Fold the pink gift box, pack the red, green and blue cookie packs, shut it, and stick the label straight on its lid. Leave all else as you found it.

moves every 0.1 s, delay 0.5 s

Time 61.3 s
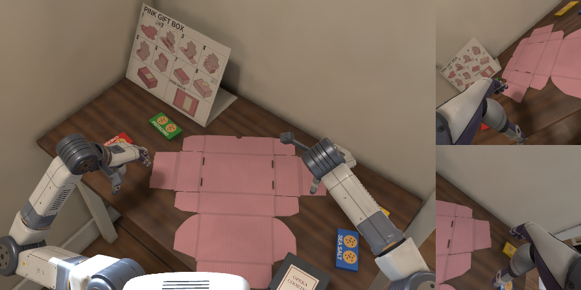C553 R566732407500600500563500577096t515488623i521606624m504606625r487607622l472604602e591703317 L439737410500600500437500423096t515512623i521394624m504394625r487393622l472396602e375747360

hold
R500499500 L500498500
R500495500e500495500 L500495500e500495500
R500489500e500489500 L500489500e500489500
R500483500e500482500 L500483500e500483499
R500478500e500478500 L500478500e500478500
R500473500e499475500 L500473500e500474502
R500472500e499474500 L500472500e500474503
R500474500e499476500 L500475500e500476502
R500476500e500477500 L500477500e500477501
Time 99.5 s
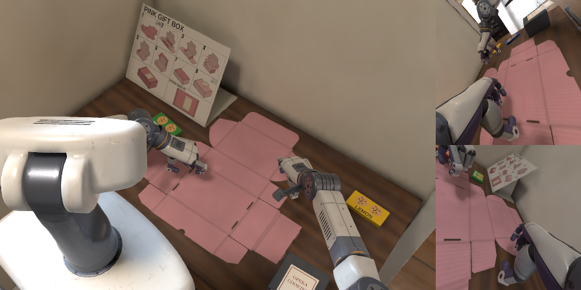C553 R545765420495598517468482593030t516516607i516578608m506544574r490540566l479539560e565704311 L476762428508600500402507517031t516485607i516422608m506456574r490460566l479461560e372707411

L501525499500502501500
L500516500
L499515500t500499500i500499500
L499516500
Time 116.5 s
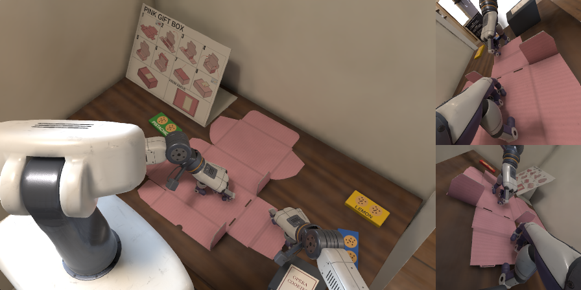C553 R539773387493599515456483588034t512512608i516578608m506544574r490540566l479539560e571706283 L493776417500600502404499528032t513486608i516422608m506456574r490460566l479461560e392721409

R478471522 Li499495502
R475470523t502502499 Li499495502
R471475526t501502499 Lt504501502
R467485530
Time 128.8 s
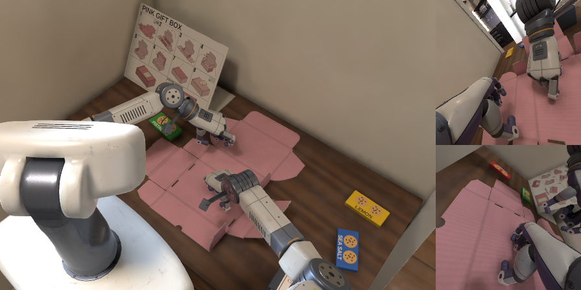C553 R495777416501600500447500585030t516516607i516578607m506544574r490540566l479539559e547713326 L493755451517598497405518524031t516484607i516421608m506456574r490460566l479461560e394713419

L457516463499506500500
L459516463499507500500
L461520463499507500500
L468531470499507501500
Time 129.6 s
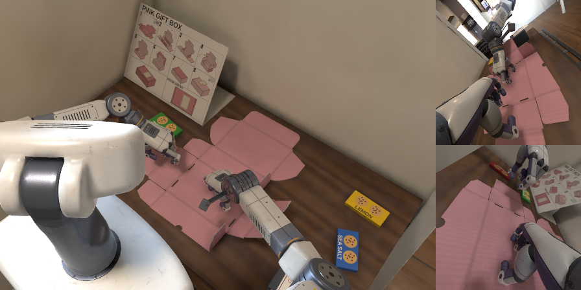C553 R495776416501600501447500585030t516516607i516578607m506544574r490540566l479539559e547713326 L454759436516598494410517540031t516484607i516421608m506456574r490460566l479461560e361698408

hold
hold
hold
hold
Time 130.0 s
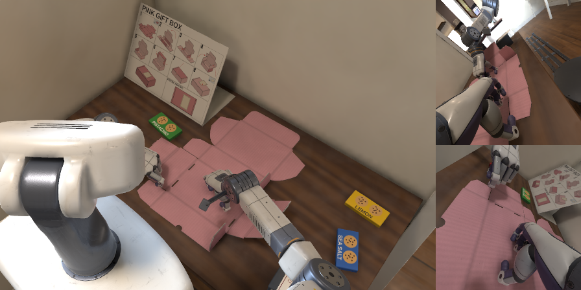C553 R495776416501600501447500585030t516516607i516578607m506544574r490540566l479539559e547713326 L445769426515599493413517547031t516484607i516421608m506456574r490460566l479461560e356698402

Rt499500501 L500503504
Ri499504501 L500503505
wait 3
L501511503
L501518503
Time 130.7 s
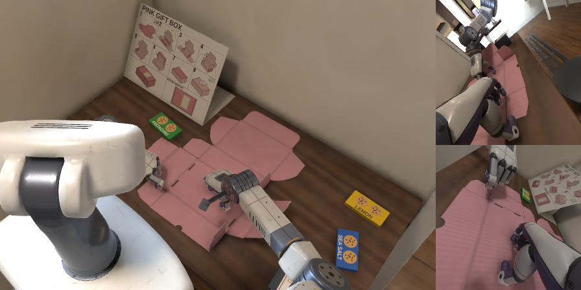C553 R495776416501600501447500585030t516516607i516578608m506544574r490540566l479539559e547713326 L445771425516598492414517547031t516484607i516421608m506456574r490460566l479461560e356699402

Ri499503502 L501519502
Rt498500501 L502511502
L505506500
L507506497
L508506496
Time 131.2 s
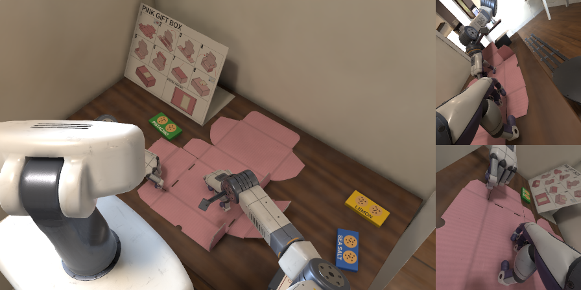C553 R495776416501600500448500585031t516516607i516579607m506544574r490540566l479539559e547713326 L444772426516598492414517547031t516484607i516421608m506456574r490460566l479461560e356699402

L507506496
Ri499502501 L507504497
Rt499501501 L506502497
L506500497t500495499
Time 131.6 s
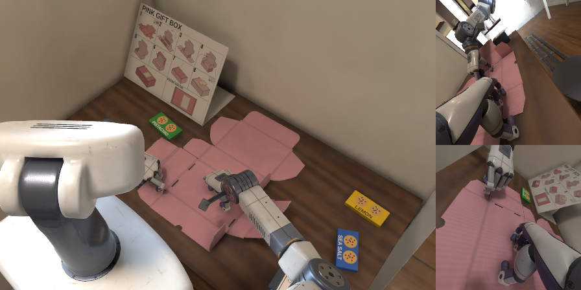C553 R495776416501600501448500585031t515516607i516579608m506544574r490540566l479539559e547713326 L445776425515599493414517547031t516484607i516421608m506456574r490460566l479461560e358702401

R501520500 L505498498
L506494497t501493498e498494503
Rt499502501 L508489496t501492497
L510485494t501492496
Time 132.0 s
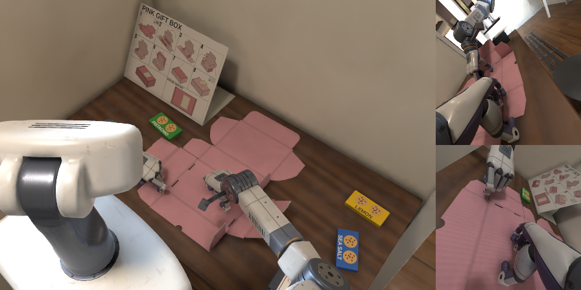C553 R495776416501600501448500585031t515515607i516579608m506544574r490540566l479539559e547713326 L446775425514599493413516548034t516487608i516421608m506456574r490460566l479461560e358702402

L513482492t501491495
Ri499503502 L516481491t499492495
L519482488
Rt502500502 L522487485t497493497
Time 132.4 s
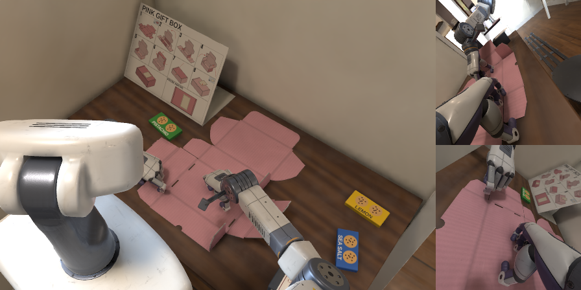C553 R495776416501600500448500585031t515515607i516579607m506544574r490540566l479539559e547713326 L446774424515599493414516548035t515489609i516421608m506456574r490460566l479461560e357701402

Rt503500502 L525493483
Rt503499502 L526501482t497497498
L525509483t497501500
Rt504498502 L524514485
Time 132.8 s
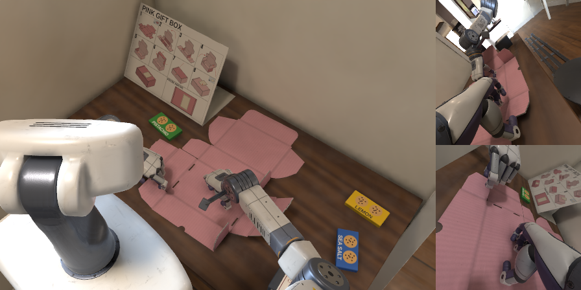C553 R495777417501600501448500585029t512517607i516578607m506544574r490540566l479539559e547713326 L448767423515599493414516548032t518485607i516421608m506456574r490460566l479461560e356696404

Rt504498503 L522518487t498509503
Rt505498503 L522514487t499507502
Rt505498503i499503503 L520513486t500506501
L518516487t500505501
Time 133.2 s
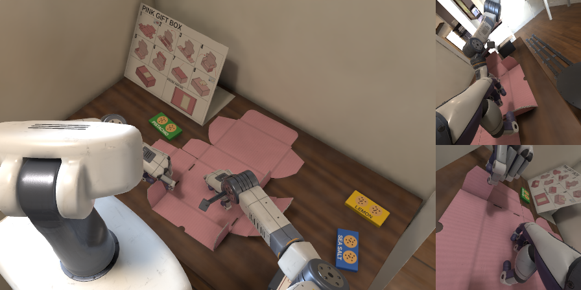C553 R495777416501600502448499585029t512517607i516579607m506544574r490540566l479539559e547713326 L456760416515599493413516547023t517476603i516421608m506456574r490460566l479461560e357695406

Rt505497503 L516519490t501503500
L512521493
Rt506497502 L509520496
Rt506497503 L505514499t501501500
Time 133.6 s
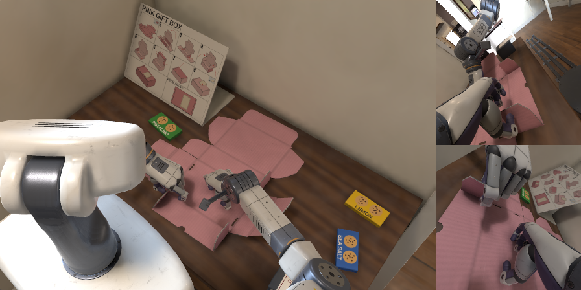C553 R495777417501600501448499585029t512517607i516578607m506544574r490540566l479539559e547713326 L463764411515599492414517547027t514481606i516421608m506456574r490460566l479461560e362704405

L502508501t501500499
Ri499504502 Lt501500499
hold
Rt507497503
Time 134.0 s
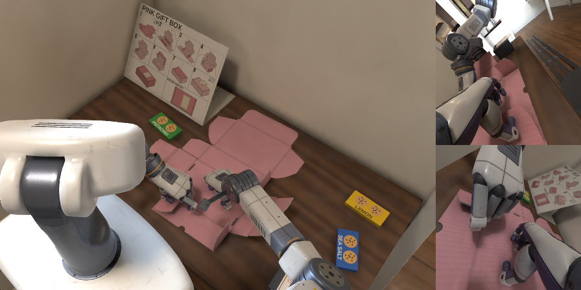C553 R495777417501600501447499585029t512516607i516578608m506544574r490540566l479539559e547713326 L469770406515598492414517547032t514486607i516421608m506456574r490460566l479461560e367711403

Ri499505502 L499493503499499500500
L496472507499497500500t501500500
Rt507497503 L491456517499494500500
L485455529499493500500
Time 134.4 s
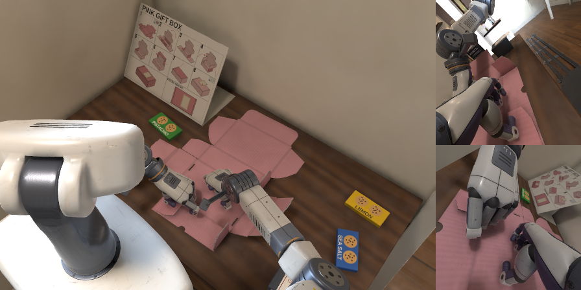C553 R495777417501600501447499585029t512516607i516578608m506544574r490540566l479539559e547713326 L471773405515599493414517547031t515485607i516421608m506456574r490460566l479461560e368713402

L480468541499493500500
Rt508496503 L477482551499494500500
Ri499505502 L479493557499494500500
L484500560500494500500
L496504561500493500500
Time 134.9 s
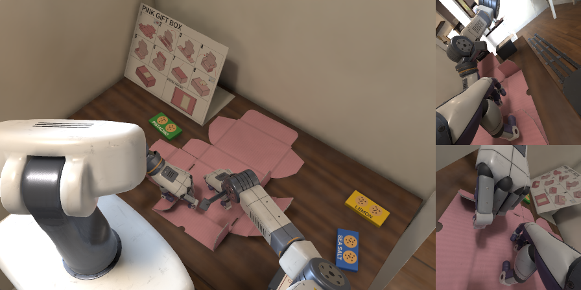C553 R495777417501600501447499585029t513516607i516578608m506544574r490540566l479539559e547713326 L470767406515599493412517545031t516485607i516421608m506456574r490460566l479461560e365707404

L510509559500493500500
L522512556500493500500
L529514555500494501500
L532515553500494501500
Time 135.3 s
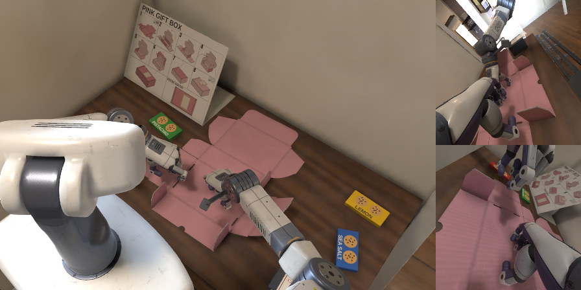C553 R495776417501600501447499585030t513516607i516578608m506544574r490540566l479539559e547713326 L461755423516598494408517536031t516485607i516421608m506456574r490460566l479461560e359696408

L532517552500493500500
Ri498505501 L528524546500493500500
L523537536501493500500
Rt508495503 L515538523501495501500
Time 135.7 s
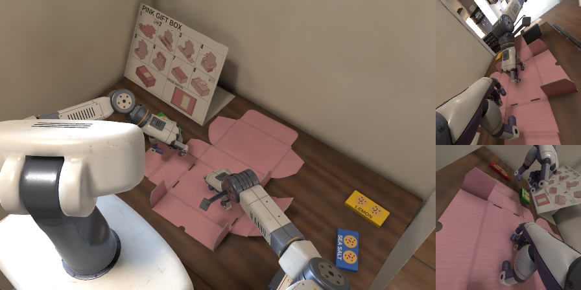C553 R495776417501600501447499585030t513516607i516578608m506544574r490540566l479539559e547713326 L463757445517598495406518528031t516485607i516421608m506456574r490460566l479461560e368703411

L507526512
hold
hold
hold
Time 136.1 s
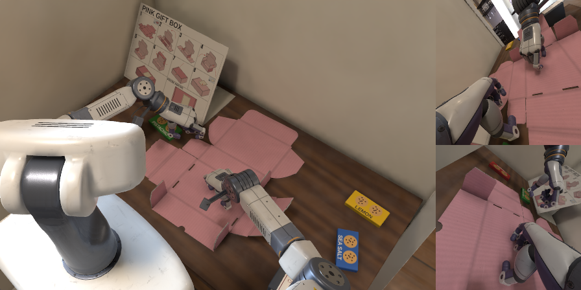C553 R495776417501600501447499585030t513516607i516578608m506544574r490540566l479539559e547713326 L474762464518598496404518520031t516485607i516421608m506456574r490460566l479461560e387711417

hold
Ri499502502
hold
Ri499501502
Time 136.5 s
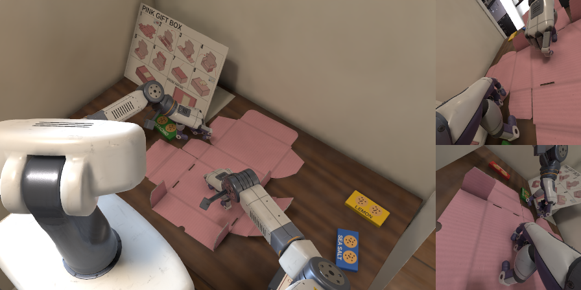C553 R496776417501600501447500585031t514516607i516580607m506544574r490540566l479539559e547713326 L478772469517599497403517516031t516485607i516421608m506456574r490460566l479461560e396715418

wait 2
R499520496t507496503 L499503500499497500500
Ri499501501 L498505499499495500500
L498511500
L499515502
L501516502500500500500
Ri499500501 L503511500
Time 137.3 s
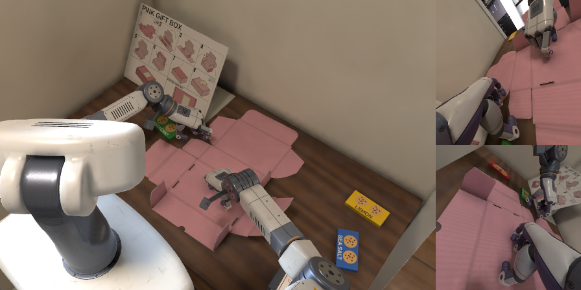C553 R495776417501600501447499585031t514515607i516579608m506544574r490540566l479539559e547713327 L478772469517599498403517516031t516485607i516421608m506456574r490460566l479461560e395715417

L505507498t499500500
L508507496
L509507495
Rt507497503 L509507495t500499500
